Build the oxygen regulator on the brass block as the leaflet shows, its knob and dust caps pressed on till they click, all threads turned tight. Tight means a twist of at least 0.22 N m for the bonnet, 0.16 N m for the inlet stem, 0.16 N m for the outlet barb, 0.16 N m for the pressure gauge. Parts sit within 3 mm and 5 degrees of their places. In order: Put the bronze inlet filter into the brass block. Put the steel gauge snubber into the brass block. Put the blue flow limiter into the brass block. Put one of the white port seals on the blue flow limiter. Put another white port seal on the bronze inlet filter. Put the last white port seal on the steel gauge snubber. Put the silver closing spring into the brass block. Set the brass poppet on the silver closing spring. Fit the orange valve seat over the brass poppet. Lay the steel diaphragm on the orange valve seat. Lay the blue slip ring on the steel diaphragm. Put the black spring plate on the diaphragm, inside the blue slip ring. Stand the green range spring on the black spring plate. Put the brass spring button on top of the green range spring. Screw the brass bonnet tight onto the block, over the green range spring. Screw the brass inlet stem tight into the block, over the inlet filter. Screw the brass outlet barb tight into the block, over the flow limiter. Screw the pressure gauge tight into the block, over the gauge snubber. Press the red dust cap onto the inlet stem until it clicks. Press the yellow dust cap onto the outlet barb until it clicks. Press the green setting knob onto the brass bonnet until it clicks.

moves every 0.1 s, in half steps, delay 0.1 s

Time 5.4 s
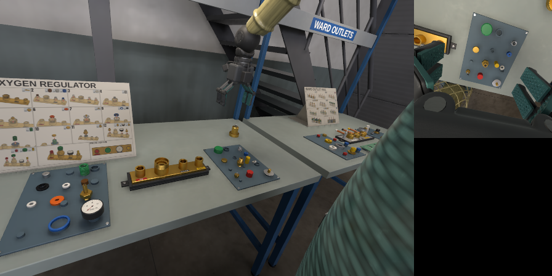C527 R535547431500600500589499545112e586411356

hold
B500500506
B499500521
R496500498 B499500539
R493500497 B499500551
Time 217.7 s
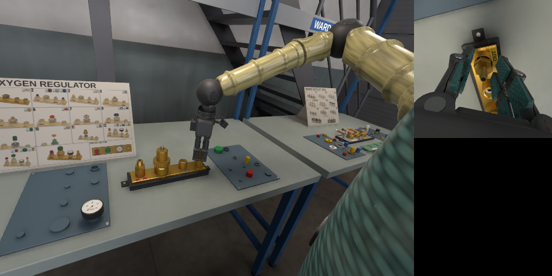C527 R508592402500600500496500400037e612480425

hold
R500500500500506500500
R500500500500526500500e500502500
R500500500500550500500
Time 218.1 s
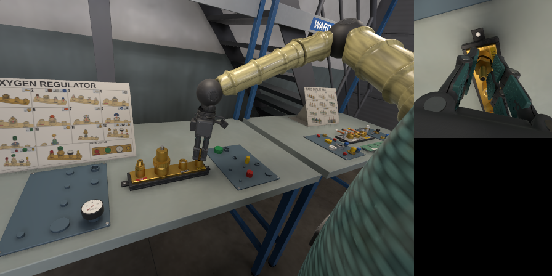C527 R507592402500600500494500400025e612480424

R500500500500574500500e496494498
R500500500499592498500
R500500500499602498500e491484494
R500500500499602498500
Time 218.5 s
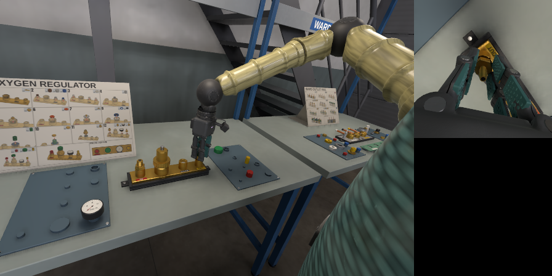C527 R507592402500600500446500416025e612478424

R500500500500602500500e494484494
R500500500499602498500
R500500500499604498500
R499502498499606498500e465436473
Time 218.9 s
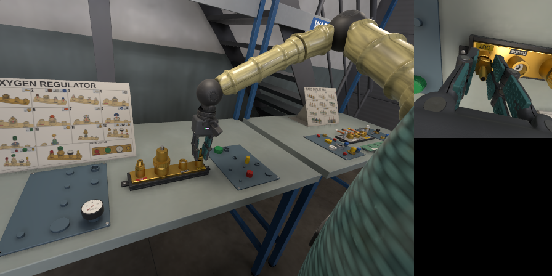C527 R507592402500600500406500467025e610474423

R499502498499606498500e444410455
R499502498499606498500
R499502498501608497500
R502502499501608497500e466460474
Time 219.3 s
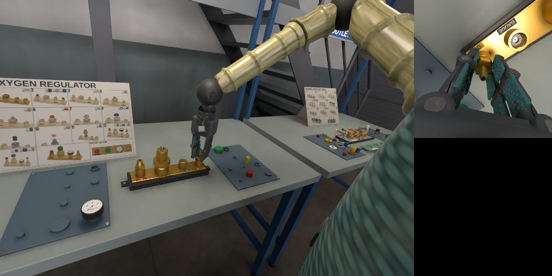C527 R508592402499600500415500552025e601460416

R502502499499608498500
R499502498499610498500
R499502498498610497500e459460467
R499502498498612497500
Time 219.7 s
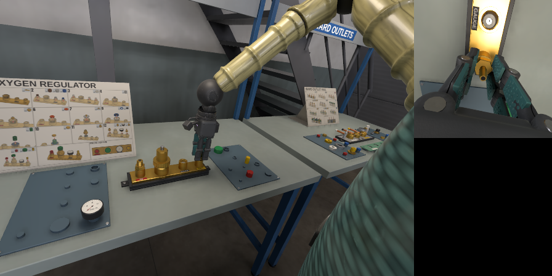C527 R508592402499600500479500598025e594450409

R499502498499612498500e453458462
R501502497499612498500
R501502497499612498500
R501502497499612498500e444462448
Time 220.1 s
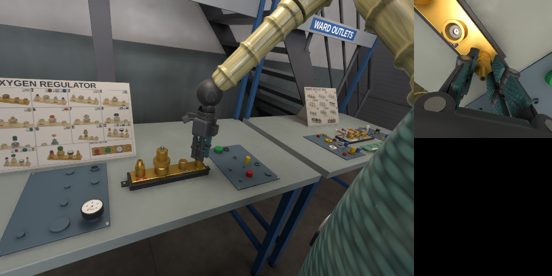C527 R508592402499600500558500581025e584441401

R501502497499612498500
R502502499499612498500
R502502499498612497500
R502502499498614497500e440478446
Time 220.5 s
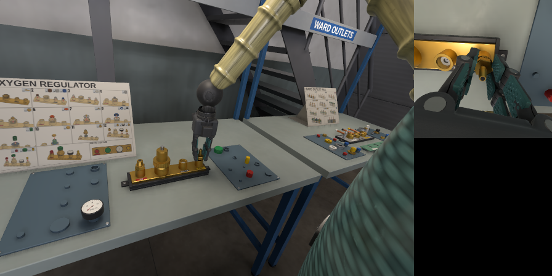C527 R508591402499600500599501511025e571433388

R502502499499612498500
R502504499501612497500e439484444
R502504499501612497500
R502504499499612498500
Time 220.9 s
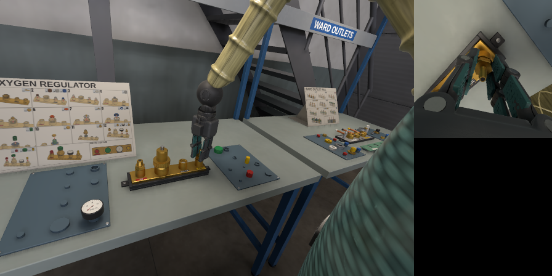C527 R507591402499600500575501434025e559428377

R502504499498606497500
R502504499498584497500e457500461
R503504501501558497500
R503504501501530497500
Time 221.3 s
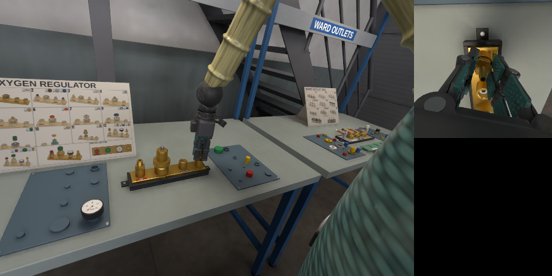C527 R507591402499600500509500400025e549427367

hold
hold
R503502501499498498513
hold
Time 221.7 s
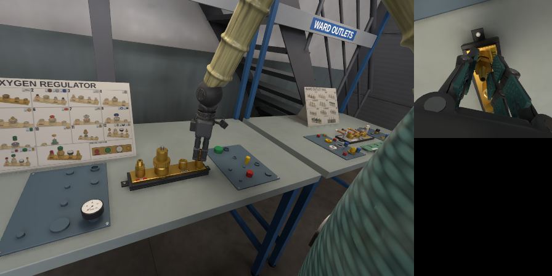C527 R507591402500600500495500400025e547427365

hold
R499502498
R498500497500492500500
R498498497500472500500
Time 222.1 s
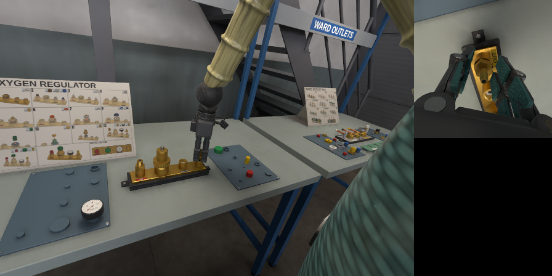C527 R508592402500600500496500400038e547427365

R499496498500446500500e528500525
R500498500501416502500
R500498500501396502500
R500500500500390500500e554510556
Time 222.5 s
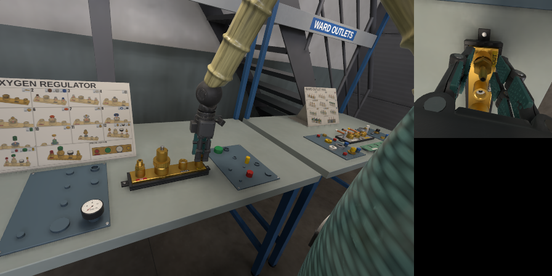C527 R507591402500600500534500406038e552427370

R499500498500388500500
R498500501498388501500
R500500500500388500500e559522560
R499500498501390502500
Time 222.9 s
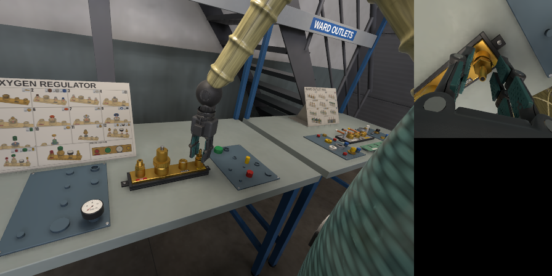C527 R507591402500600500593500462038e564430381

R499500498501390502500
R499500498500388500500e564536561
R500500500500388500500
R500500500499388503500
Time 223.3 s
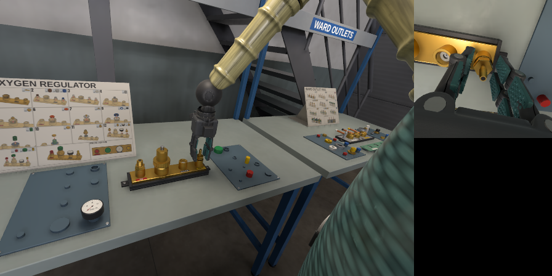C527 R507592402500600500594500533038e576436394

R499500498499390503500e558546555
R499498498501388502500
R500500500500388500500e546548544
R500502500500388500500e544548541
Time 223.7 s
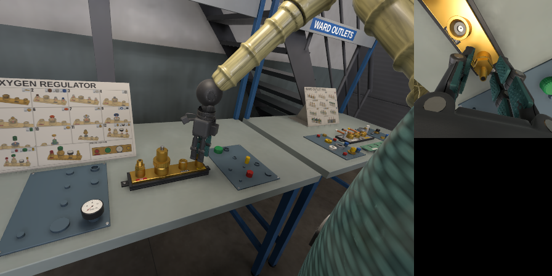C527 R507591402500600500529500596038e589445405

R500500500501390502500e540546536
R501500497501390502500
R501500497501392502500e531538525
R499500498501394502500
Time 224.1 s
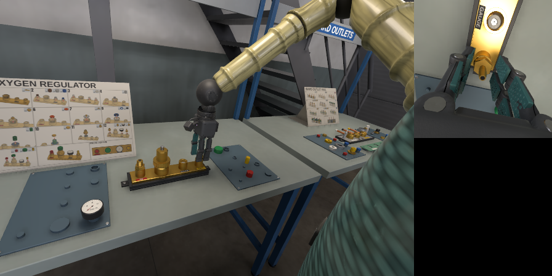C527 R508592402500600500449500586038e597455413

R498500501501394502500e526536521
R499500498500392500500
R500500500500392500500e522534519
R500500500501394502500
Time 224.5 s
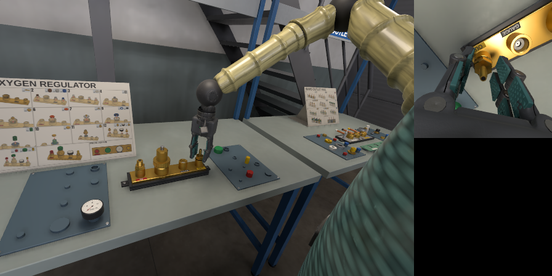C527 R508592402500600500403500523038e603462417

R500502500501394502500e520530516
R501500497501394502500
R499500498501394502500e515528512
R500500500501394502500
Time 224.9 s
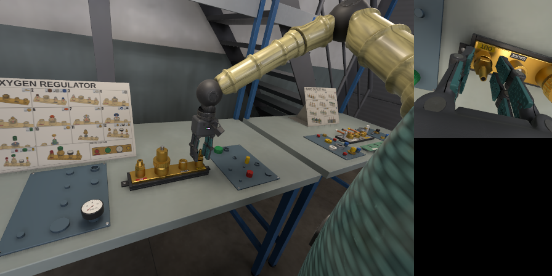C527 R508592402500600500415500447038e606468420

R500500500500396500500e512526511
R500500500500408500500
R499500498501426502500
R499500498501452502500e504508502
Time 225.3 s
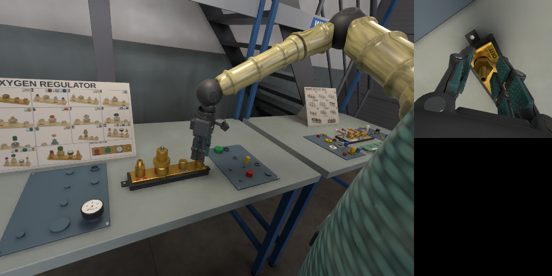C527 R508592402500600500474500403038e609473422

R499498498500478500500
hold
hold
hold
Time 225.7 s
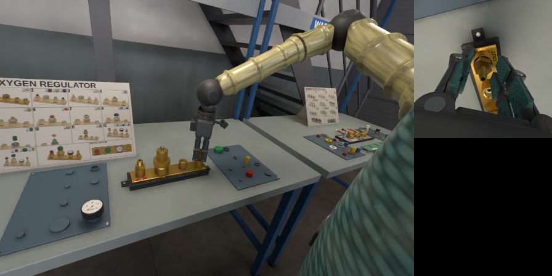C527 R508592402500600500497500400038e610474423

R500500500502500499476
hold
R499500498
hold
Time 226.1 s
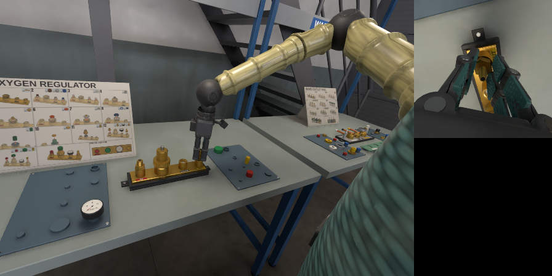C527 R507592402500600500497500400025e609474423

hold
hold
R500500500500514500500
R500500500500536500500e503500501
R500500500500562500500
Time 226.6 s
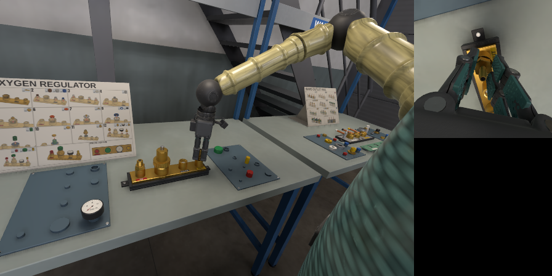C527 R507592402500600500493500400025e609474422

R500500500498586501500
R499500498497600499500e490480492
R499500498499604498500e490482492
R499500498499604498500
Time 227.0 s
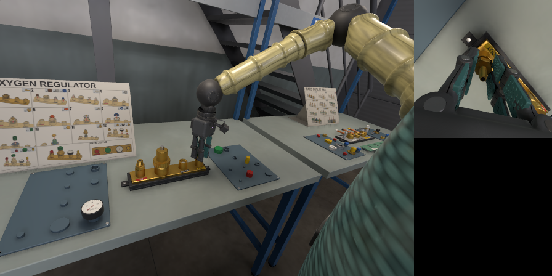C527 R507592402500600500439500421025e608471421

R499500498500604500500e486476490
R499500498499604498500
R500500500499604498500e484474487
R499500498499604498500
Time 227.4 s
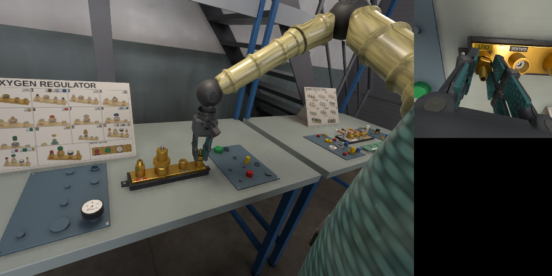C527 R508592402500600500403500477025e605466419

R499500498499606498500e480470484
R499500498499608498500
R499500498499608498500e475468480
R499500498499608498500
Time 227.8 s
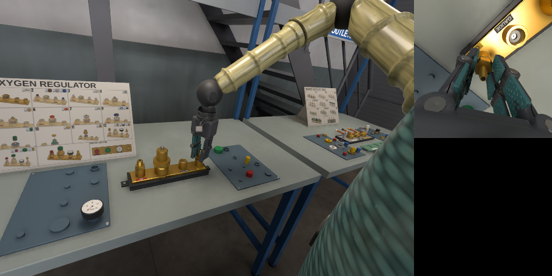C527 R508592402500600500421500561025e600459415

R499500498499610498500e469464475
R499500498499610498500
R499500498497610499500e463462469
R499500498497612499500
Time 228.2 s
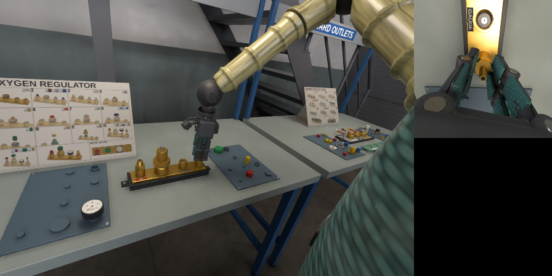C527 R508592402500600501490499599025e594451410

R499500498496614498500e455460460
R499500498498614497500e452460457
R499500498499614498500
R499500498499616498500e440458446
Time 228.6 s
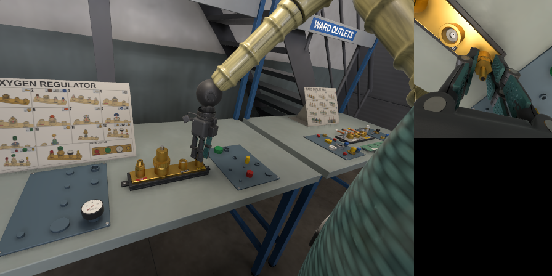C527 R508592402500600500567500574025e584442401

R499500498499616498500
R499500498499614498500e438466443
R499500498501614497500
R499500498501614497500e437476441
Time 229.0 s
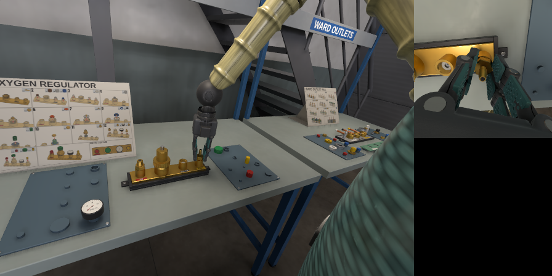C527 R507592402499600500600500497025e571433389

R499500498501614497500
R500500500499614498500
R500500500499608498500
R500500500501594497500e454494456
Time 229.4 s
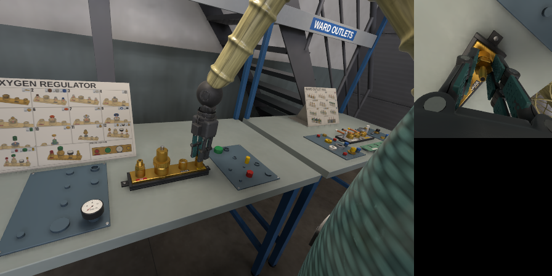C527 R507592402499600500571501430025e558428376

R500500500501578497500
R500500500499560498500
R500500500499548498500
R500500500499538498500
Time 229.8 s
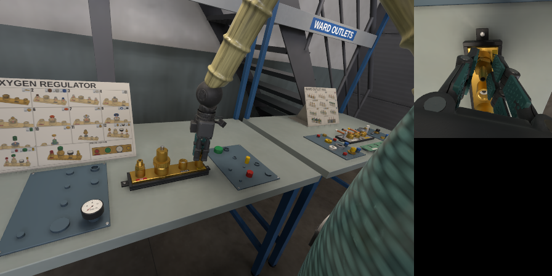C527 R507592402500600500510500400025e551427369

R500500500500528500500
R500500500500522500500
R500500500500516500500
hold
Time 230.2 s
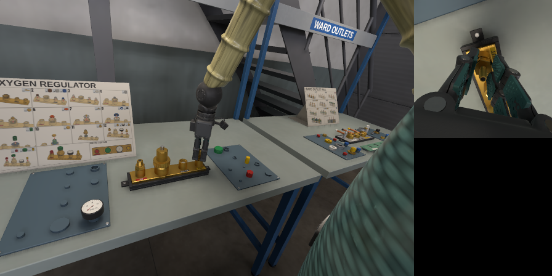C527 R507592402500600500488500401025e548427366

hold
R500500500500504500513
hold
hold
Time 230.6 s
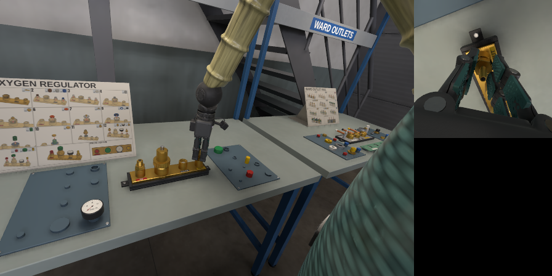C527 R507592402500600500486500401025e547427365

hold
R500492500
R500478500
R498458497500492500500
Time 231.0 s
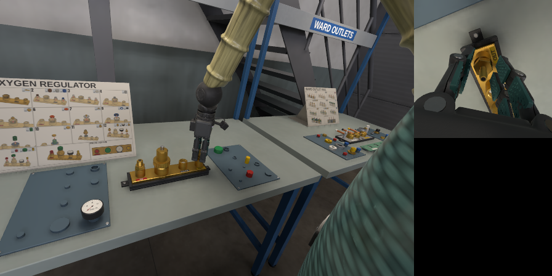C527 R507591402500600500485500401038e547427365

R492436488500474500500e539462479
R482430481500450500500e549460484
R472440473500424500500e549472499
R466456467500408500500e548484514
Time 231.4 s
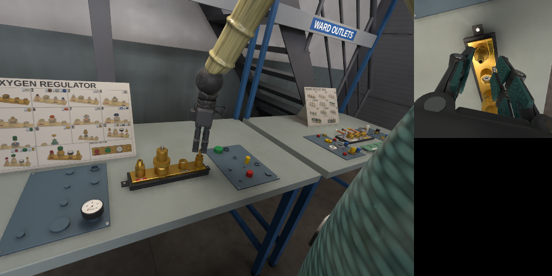C527 R505579400500600500504500400038e555419361

R464470467500404500500e542494527
R465478465500402500500e536504536
R464484464498402501500e532512541
R464488464498402501505e529518543
